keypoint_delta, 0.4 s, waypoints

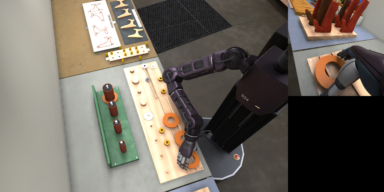R 237 1012 261, 26 94 -23, -58 -3 -81, 81, tips 13 -17 100, 17 93 102, 3 96 102, -10 97 99, -24 94 81. Base. Camera 1028, 1 85 52, 100 -1 0

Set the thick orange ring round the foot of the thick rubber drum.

R500500500494499492506500508t500506503i500492503m500489503r500487503l500492506 B500500500
